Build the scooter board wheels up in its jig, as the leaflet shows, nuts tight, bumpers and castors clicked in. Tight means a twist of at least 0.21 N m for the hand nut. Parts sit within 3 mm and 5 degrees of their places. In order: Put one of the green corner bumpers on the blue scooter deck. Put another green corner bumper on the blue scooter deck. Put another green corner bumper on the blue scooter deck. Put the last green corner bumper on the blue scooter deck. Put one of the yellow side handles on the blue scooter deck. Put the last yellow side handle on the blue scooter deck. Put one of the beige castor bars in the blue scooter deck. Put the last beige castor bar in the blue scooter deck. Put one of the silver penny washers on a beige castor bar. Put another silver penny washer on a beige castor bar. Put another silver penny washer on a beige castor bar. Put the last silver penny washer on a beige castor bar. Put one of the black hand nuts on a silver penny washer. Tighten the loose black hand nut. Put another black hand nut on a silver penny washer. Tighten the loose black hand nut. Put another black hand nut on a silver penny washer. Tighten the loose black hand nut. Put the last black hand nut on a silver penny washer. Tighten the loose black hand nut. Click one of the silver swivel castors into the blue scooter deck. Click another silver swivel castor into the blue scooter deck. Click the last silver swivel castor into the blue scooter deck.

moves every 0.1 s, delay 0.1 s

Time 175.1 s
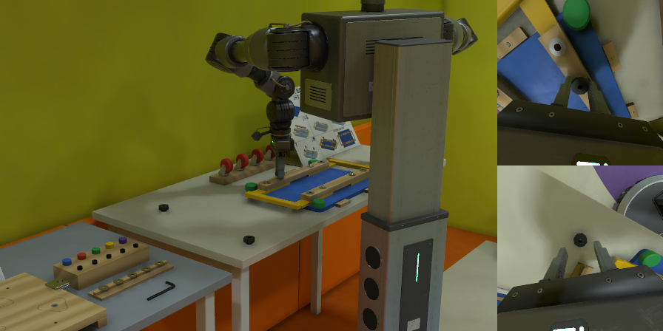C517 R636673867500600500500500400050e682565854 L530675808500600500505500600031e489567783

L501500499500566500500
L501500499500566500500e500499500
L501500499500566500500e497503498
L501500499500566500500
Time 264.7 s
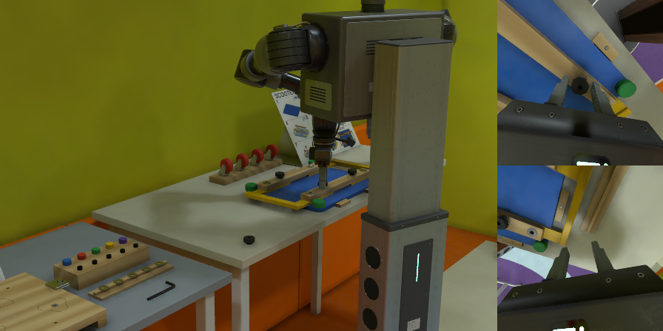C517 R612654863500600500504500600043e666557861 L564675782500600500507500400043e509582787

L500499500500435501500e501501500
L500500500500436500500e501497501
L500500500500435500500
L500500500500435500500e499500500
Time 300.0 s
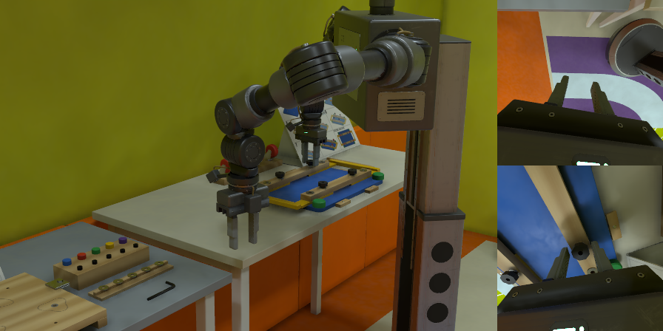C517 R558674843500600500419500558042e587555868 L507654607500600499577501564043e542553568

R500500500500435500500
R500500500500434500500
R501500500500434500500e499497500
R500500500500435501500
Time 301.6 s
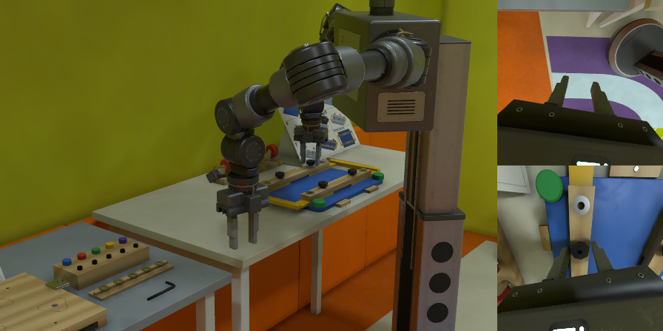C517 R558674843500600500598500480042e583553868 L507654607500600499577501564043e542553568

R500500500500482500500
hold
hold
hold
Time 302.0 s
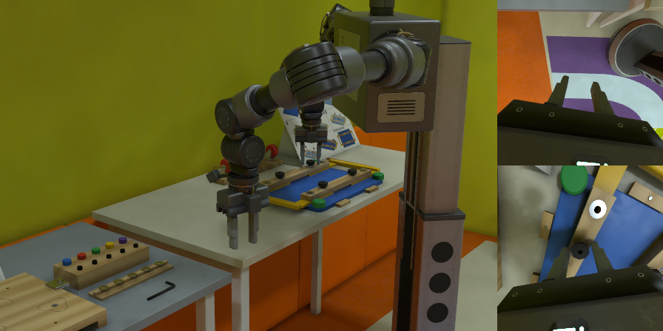C517 R558674843500600500600500496042e583553868 L507654607500600499577501564043e542554568

R500500500500525500480
R500500500500550500500
R500500500500565500500e503502500
R500500500500566500500
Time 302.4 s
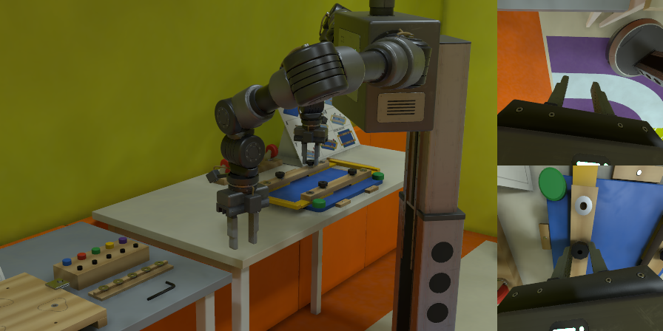C517 R558675843500600500589500455031e583553868 L507654607500600499577501564043e542554568

R500500500500565500500
R500500499500566500500
R500500499500565500500e504501500
R501500499500565501500
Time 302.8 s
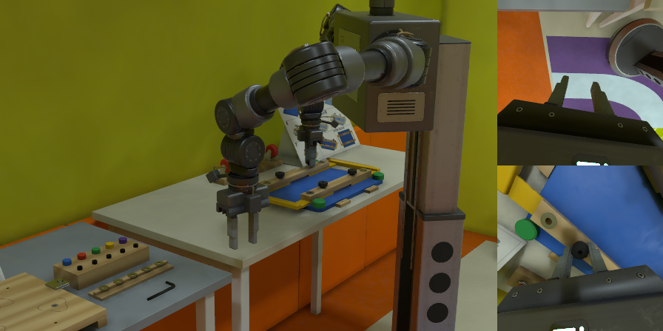C517 R558675843500600500521500402031e584553868 L507654607500600499577501564043e542554568

R501500499500565501500
R501500499500566500500e503502500
R501500498499566500500
R500500498499566500500
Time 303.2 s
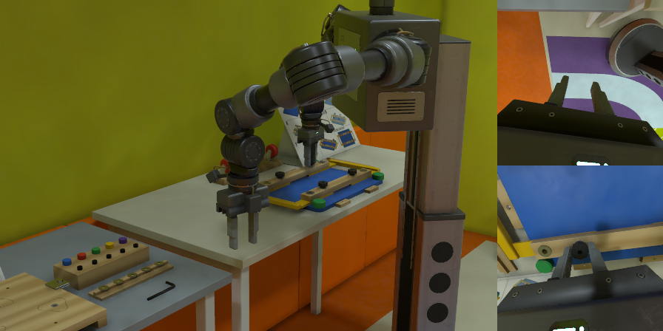C517 R558675843500600500428500430031e586554868 L507654607500600499577500564043e542553568

R500500498499565500500e501502500
R500500498499565500500
R500500498499565500500e504504500
R500500498499566500500
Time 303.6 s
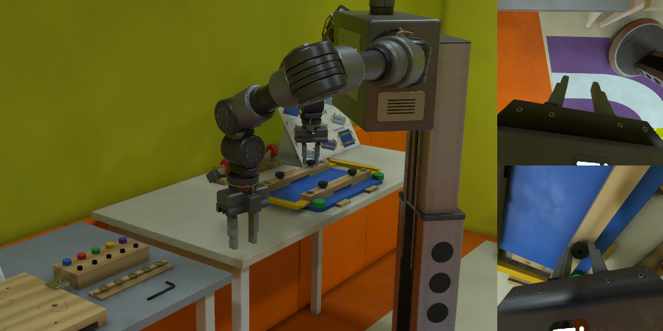C517 R558675843500600500401500512031e586555868 L507654607500600499577501564043e542553568

R500500498500566500500
R499500498500566500500e502503500
R499500498500565500500
R499500498500565501500
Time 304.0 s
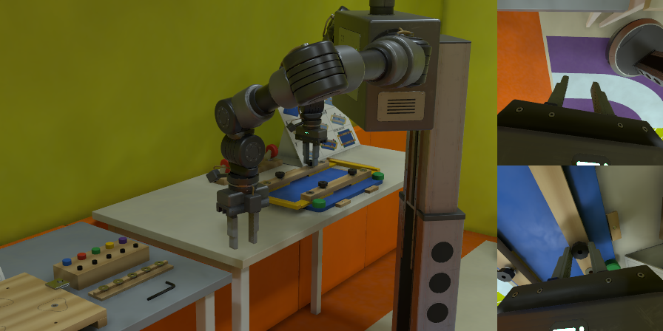C517 R559675843501600500448500585031e587555868 L507654607500600499577501564043e542553568

R499500498500566501500e502502500
R499500499500566501500
R499500499500566501500e498499500
R499500499500565501500
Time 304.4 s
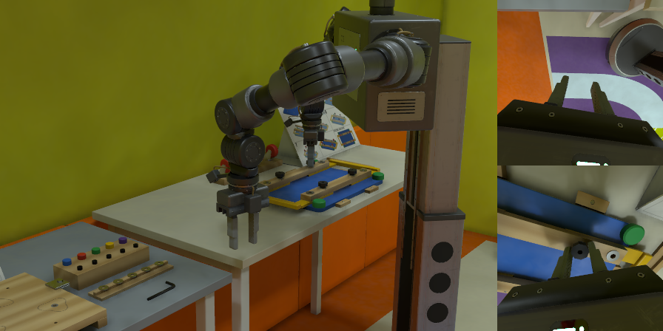C517 R559675843500600500535500594031e588556868 L507654607500600499577501564043e542553568

R499500499500565500500
R499500499500561500500
R499500499500540500500
R499500500500517500500
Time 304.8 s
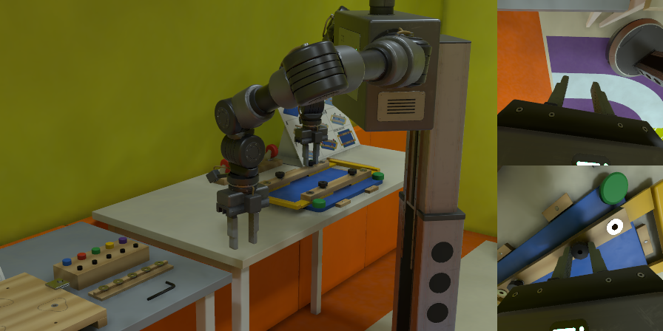C517 R558675843500600500589500546031e587555868 L507654607500600499577501564043e542553568

hold
hold
R499500500500475500511e503502500
R499500500500450500500
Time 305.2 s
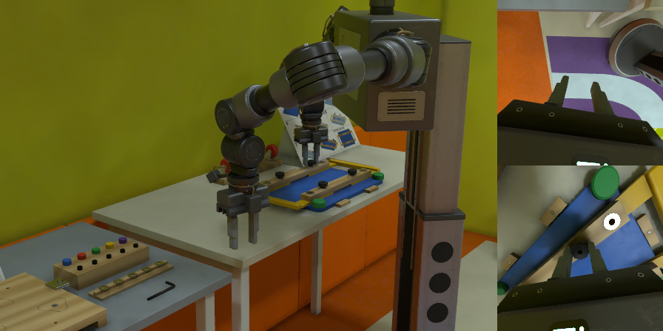C517 R558675843500600500587500549031e587555868 L507654607500600500577501564043e542553568

R499500500500436500500
R500500500500435500500
R500499499500435500500e500498500
R501499500500434500500
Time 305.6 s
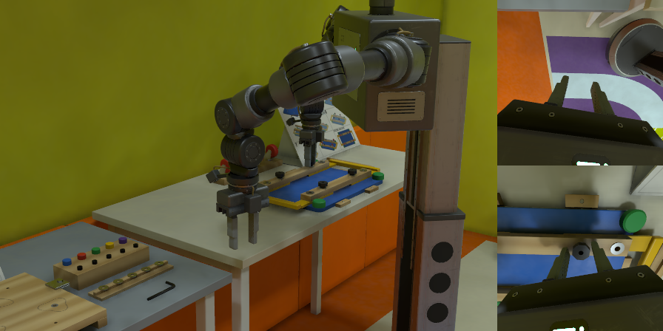C517 R558675843500600500518500598042e586555868 L507654607500600499577500564043e542553568

R501500500500434500500
R500500500500435500500e498499500
R500500500500434500500
R500500500500434500500
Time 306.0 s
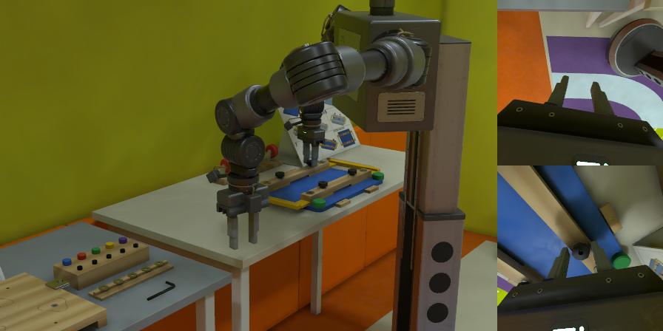C517 R558675843500600500443500582042e585554868 L507654607500600499577501564043e542553568

R501500500501435500500e497500501
R500500500501435500500
R500500500500435500500
R501501500500434500500e499499500
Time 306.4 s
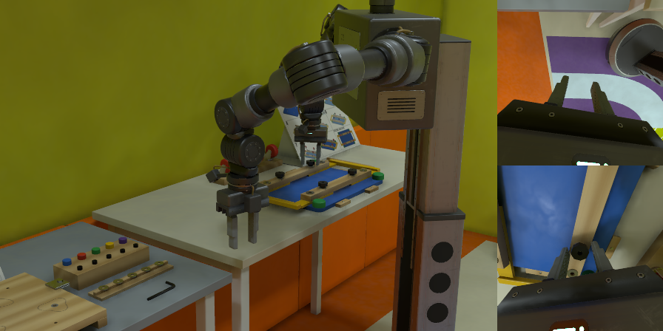C517 R558675843500600500400500495042e584553869 L507654607500600499577500564043e541553568

R500500500500435500500
R500499500500435500500
R500499500500435500500e499499500
R500500500500435500500
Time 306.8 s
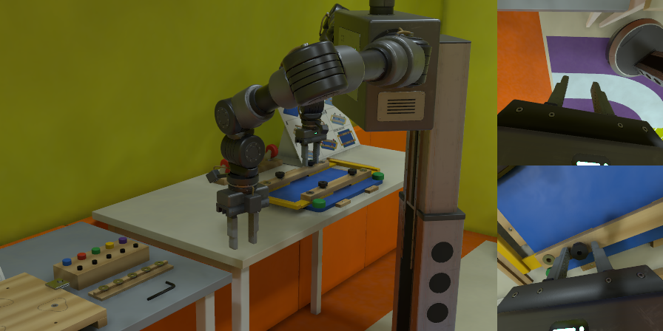C517 R558675843500600500441500419042e583553869 L507654607500600500577501564043e542553568

R500500500500434500500
R500500500500434500500e498500500
R500500500500435500500
R500500500500435500500
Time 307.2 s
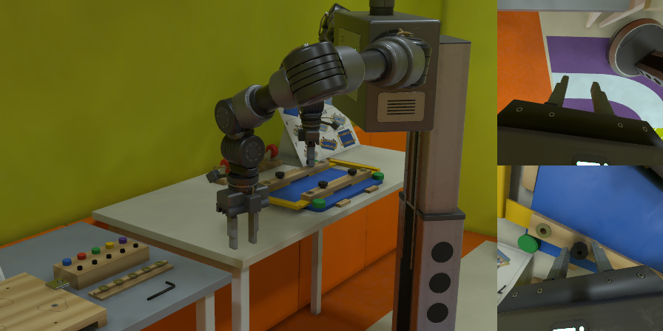C517 R558675843500600500527500404042e582553869 L507654607500600499577500564043e542554568

R500500500500435500500e498500500
R500500500500435500500
R500500500500434500500
R500499500500439500500
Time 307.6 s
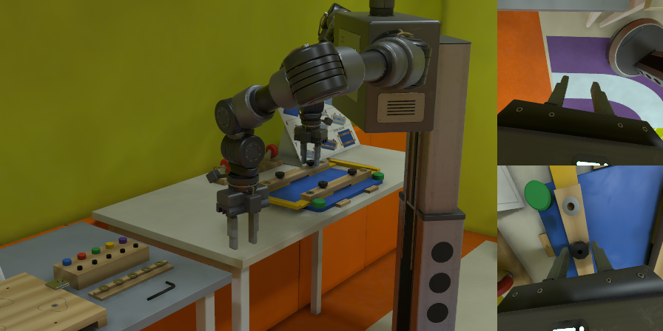C517 R558675843500600500592500461042e581552868 L507654607500600499577500564043e542554568

R500500500500460500500e500501500
R500500500499483500500
hold
R501500500500500500500
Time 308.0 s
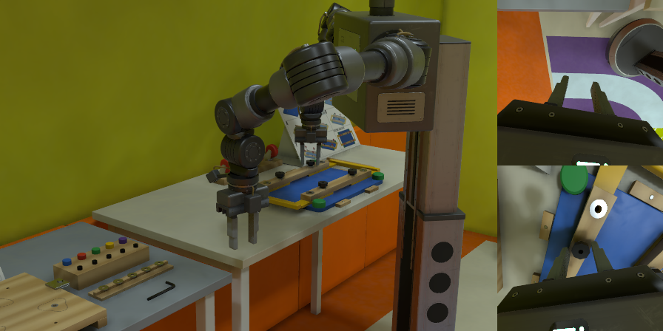C517 R558675843500600500600500496042e582552868 L507654607500600500577500564043e542553568

hold
hold
hold
R500500500500525500481
R500500500500550500500
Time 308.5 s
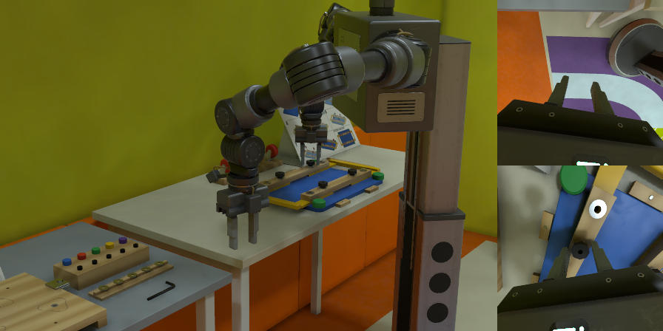C517 R558675843500600500600500496042e582552868 L507654607500600500577500564043e542554568

R500500500500564500500e502503500
R500500500500565500500
R500500499500565500500
R500500499500565500500
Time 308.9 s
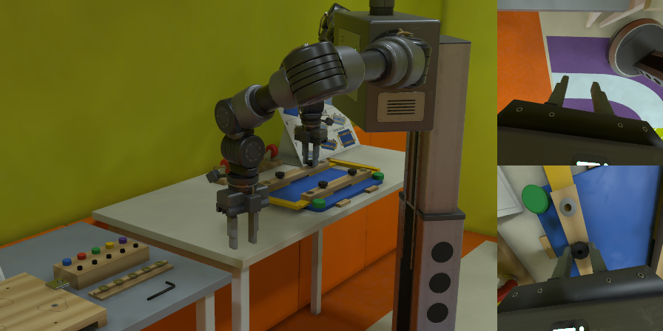C517 R558675843500600500569500428031e582553869 L507654607500600500577501564043e542553568

R500500499500565500500e504503500
R501500499500566500500
R501500499500566500500
R501500498500565500500
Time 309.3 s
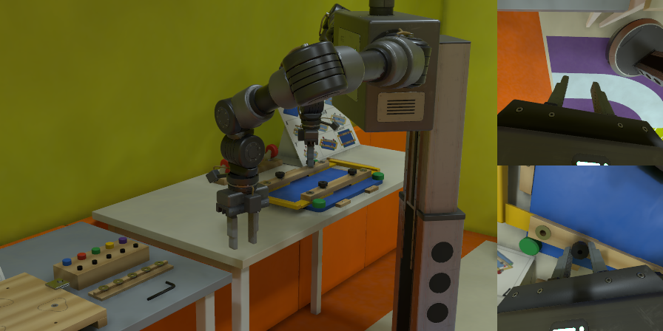C517 R558675843500600500476500403031e583553869 L507654607500600499577501564043e542553568

R500500498500565500500e502502500
R500500498500566500500
R500500498500566500500
R500500498500565500500e503502500
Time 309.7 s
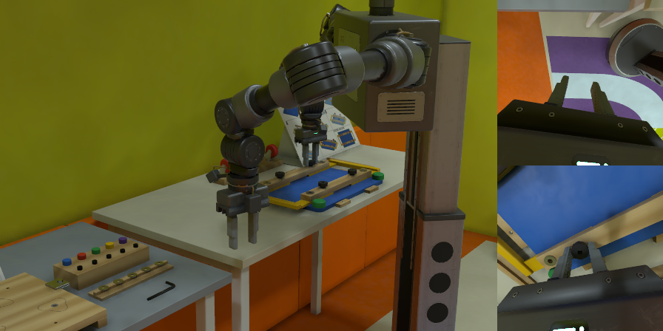C517 R558675843500600500414500448031e584553868 L507654607500600499577501564043e542554568

R500500498500565500500
R500500498500566500500
R500500498500566500500
R499500498500565501500e503502500
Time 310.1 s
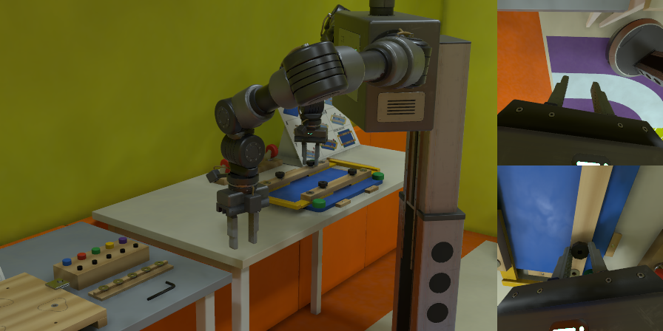C517 R558675843500600500411500545031e584554868 L507654607500600499577501564043e542553568

R499500498500565501500
R499500498500565501500
R499500498500566501500e503502500
R499500498500565501500
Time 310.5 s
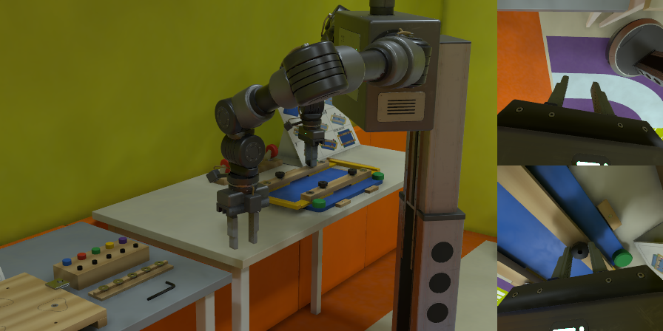C517 R559675843500600500479500598031e585554868 L507654607500600499577501564043e542553568

R499500499500566501500
R499500499500565500500e503503500
R499500499500565500500
R499500499500561500500
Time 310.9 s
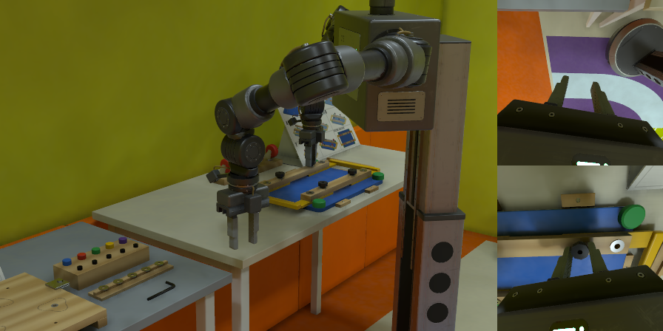C517 R559675843500600500563499578031e587555868 L507654607500600499577500564043e542553568

R499500499500541501500
hold
hold
R499500500500500500500
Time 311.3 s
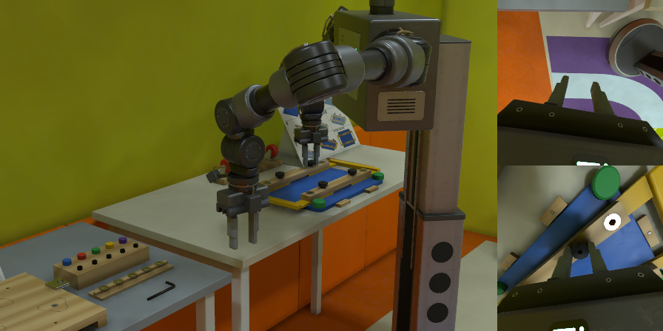C517 R558675843500600500592500540031e586555868 L507654607500600499577501564043e542553568

hold
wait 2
R499500500500475500511e502501500
R499500500500450500500
R499500500500436500500
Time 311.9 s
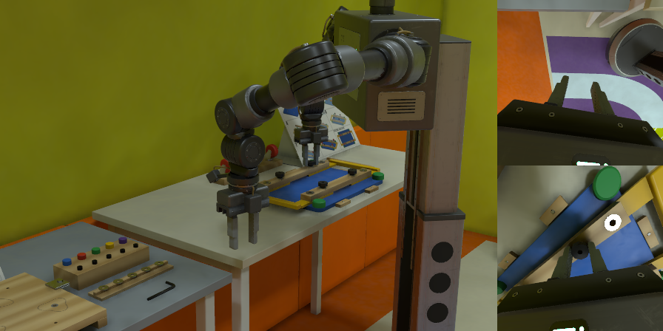C517 R558675843500600500582500558033e587555868 L507654607500600500577501564043e542553568

R501500500500435500500e499497500
R500500500500435500500
R501500500500435500500e500498500
R500500499500434500500
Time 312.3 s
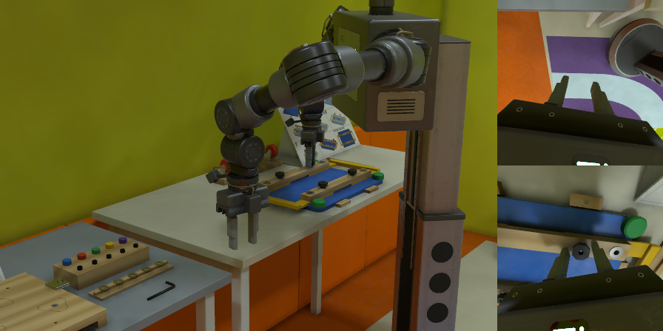C517 R558675843500600500507500600042e585555868 L507654607500600499577500564043e542553568

R500500500500434500500e500499500
R500500500500434500500
R500499500500435500500
R501499500501435500500e497499500
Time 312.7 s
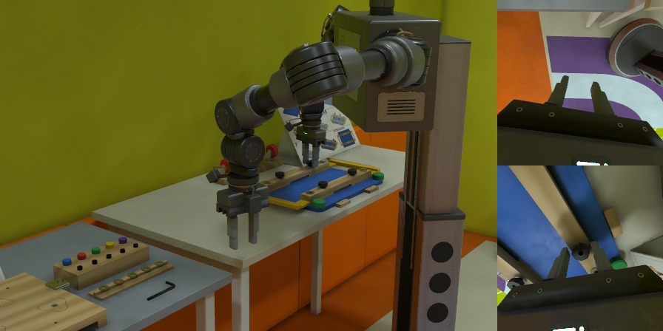C517 R558675843500600500434500575042e585554868 L507654607500600499577500564043e542553568

R500500500501435500500
R500500500500435500500
R500500500500434500500e499500501
R501500500500435500500
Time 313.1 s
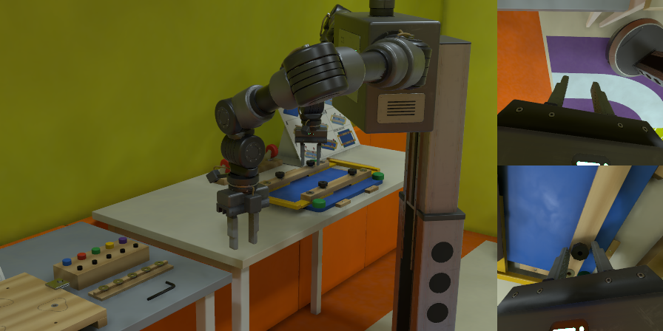C517 R558675843500600500401500484042e584554868 L507654607500600500577500564043e542553568

R500500500500435500500
R501501500500435500500e499500500
R499500500500435500500
R500499500500434500500
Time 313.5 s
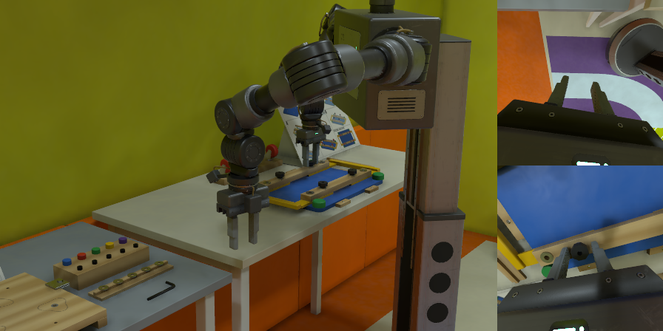C517 R558675843500600500451500413042e583553869 L507654607500600499577500564043e542553568

R500499500500435500500
R500500500500435500500e499501500
R500500500500435500500
R500500500500434500500
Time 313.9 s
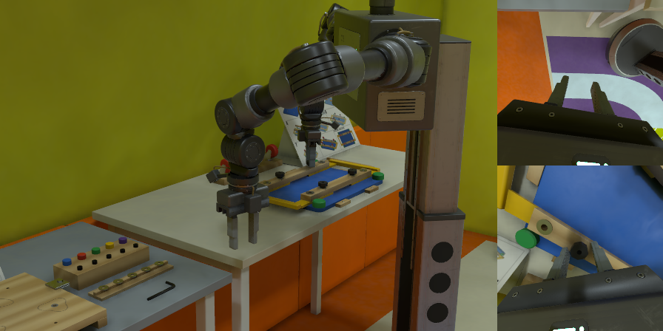C517 R558675843500600500537500407042e582553869 L507654607500600499577501564043e542553568

R500500500500434500500
R500500500500435500500e499501500
R500500500500439500500
R500500500499459500500
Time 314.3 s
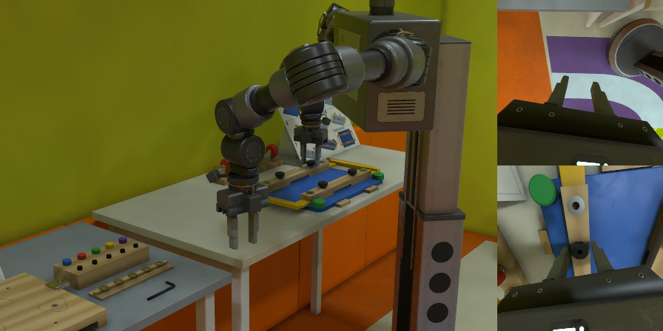C517 R558675843500600501596500471042e581553869 L507654607500600500577500564043e542553568

R501500500499482500500
hold
hold
hold
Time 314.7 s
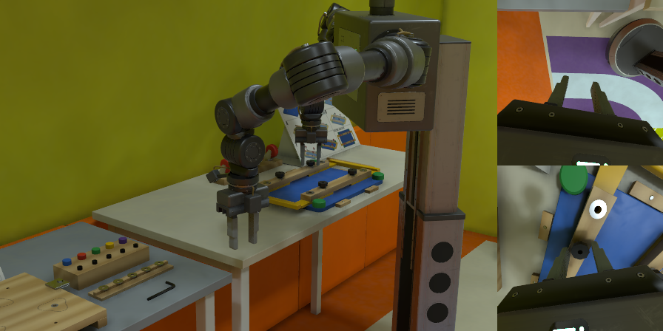C517 R558675843500600500600500496042e581552869 L507654607500600499577501564043e542553568

R500500499500525500481
R500500499500550500500
R500500500500564500500e503502500
R500500500500566500500
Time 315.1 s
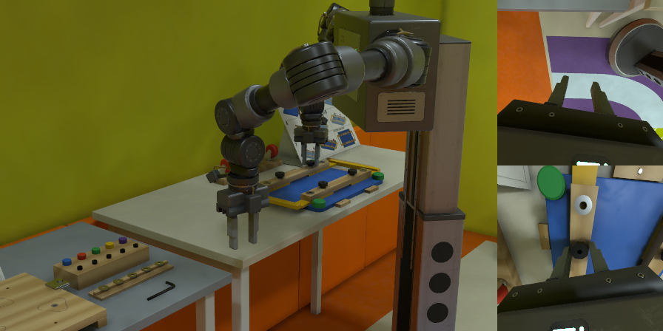C517 R558675843500600500589500455031e581552869 L507654607500600499577500564043e542553568

R501500500500566500500
R501500500500565500500e502502500
R501499500500565499500
R501499499500565500490
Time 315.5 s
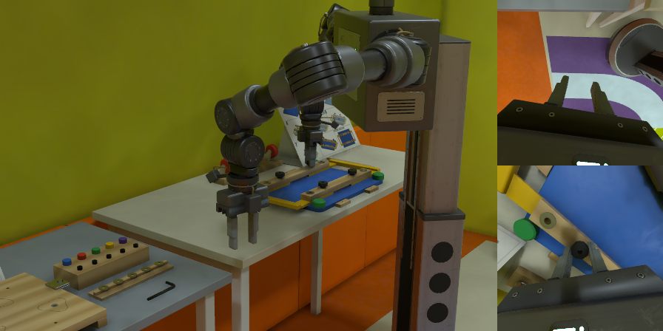C517 R558675843500600500509500400031e582553869 L507654607500600499577500564043e542553568

R501499499500565500500e502501500
R501499498500565500500
R501499498499565500500
R501499497499565500500e503503500
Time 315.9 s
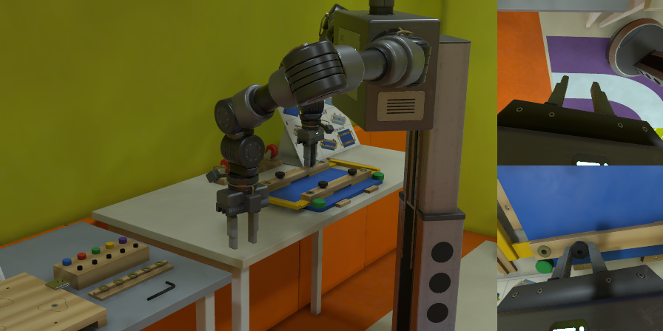C517 R558675844500600500428500431031e583553869 L507654607500600499577501564043e542553568

R501499497499565500500
R500499497499566500500
R500499497499565500500e502503500
R500499497499566500500
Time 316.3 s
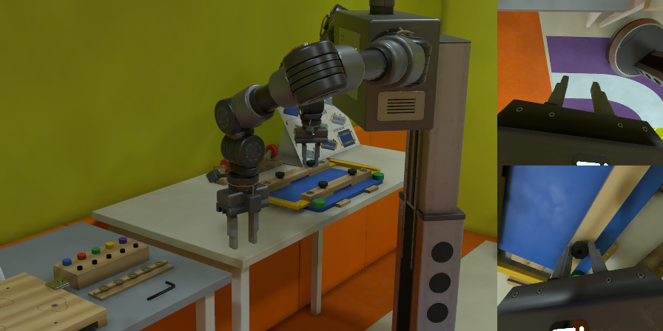C517 R558675844500600501400500501031e584554869 L507654607500600499577501564043e542553568

R499499497499566500500
R499499497500565500500e503503500
R498499497500565501500
R499499499500563501500
